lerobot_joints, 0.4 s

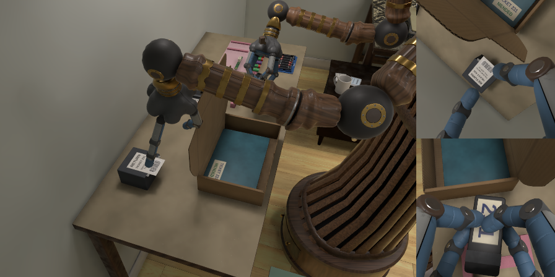R joints 30 -14 -11 113 37 -93 56, 501 -180 985, 29 57 -77, 39 -80 -45, 29, tips 0 -17 168, 8 -2 162, 12 31 175, -29 -10 174. L joints 35 47 -49 75 57 -100 -9, 781 231 1153, -1 -38 -93, -89 43 -17, 34, tips 0 27 179, 146 0 158, 0 -27 178, -146 0 157. Torso joints 644. Base. Camera 692 925 1776, 0 -71 -71, -100 1 -1
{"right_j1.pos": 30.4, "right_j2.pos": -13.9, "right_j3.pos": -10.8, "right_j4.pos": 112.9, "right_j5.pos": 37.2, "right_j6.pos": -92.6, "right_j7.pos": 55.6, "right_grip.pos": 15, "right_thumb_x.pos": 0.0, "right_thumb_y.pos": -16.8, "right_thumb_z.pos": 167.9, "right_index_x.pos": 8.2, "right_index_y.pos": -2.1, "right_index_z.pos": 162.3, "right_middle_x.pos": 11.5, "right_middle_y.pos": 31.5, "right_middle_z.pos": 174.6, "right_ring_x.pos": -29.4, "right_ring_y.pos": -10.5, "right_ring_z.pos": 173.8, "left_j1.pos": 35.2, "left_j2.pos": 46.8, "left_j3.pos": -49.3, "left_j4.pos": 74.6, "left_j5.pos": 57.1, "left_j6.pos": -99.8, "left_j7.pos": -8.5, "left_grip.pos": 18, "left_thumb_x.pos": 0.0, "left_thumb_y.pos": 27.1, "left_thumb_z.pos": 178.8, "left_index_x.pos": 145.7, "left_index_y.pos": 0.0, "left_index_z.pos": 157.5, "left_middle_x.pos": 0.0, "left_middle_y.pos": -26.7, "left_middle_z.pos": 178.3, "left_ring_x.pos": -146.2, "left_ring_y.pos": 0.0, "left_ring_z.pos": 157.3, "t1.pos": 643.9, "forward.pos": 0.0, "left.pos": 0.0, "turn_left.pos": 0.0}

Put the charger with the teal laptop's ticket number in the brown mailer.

{"right_j1.pos": 26.3, "right_j2.pos": -17.0, "right_j3.pos": -18.8, "right_j4.pos": 113.4, "right_j5.pos": 32.3, "right_j6.pos": -83.1, "right_j7.pos": 64.7, "right_grip.pos": 7, "right_thumb_x.pos": 0.0, "right_thumb_y.pos": -15.3, "right_thumb_z.pos": 167.0, "right_index_x.pos": 9.7, "right_index_y.pos": 0.1, "right_index_z.pos": 164.7, "right_middle_x.pos": 0.4, "right_middle_y.pos": 3.8, "right_middle_z.pos": 158.7, "right_ring_x.pos": -3.4, "right_ring_y.pos": -0.4, "right_ring_z.pos": 158.8, "left_j1.pos": 26.9, "left_j2.pos": 54.0, "left_j3.pos": -47.9, "left_j4.pos": 59.2, "left_j5.pos": 59.7, "left_j6.pos": -98.1, "left_j7.pos": -13.8, "left_grip.pos": 18, "left_thumb_x.pos": 0.0, "left_thumb_y.pos": 27.3, "left_thumb_z.pos": 178.8, "left_index_x.pos": 145.7, "left_index_y.pos": 0.0, "left_index_z.pos": 157.8, "left_middle_x.pos": 0.0, "left_middle_y.pos": -27.1, "left_middle_z.pos": 178.4, "left_ring_x.pos": -145.9, "left_ring_y.pos": 0.0, "left_ring_z.pos": 157.2, "t1.pos": 643.9, "forward.pos": 0.0, "left.pos": 0.0, "turn_left.pos": 0.0}
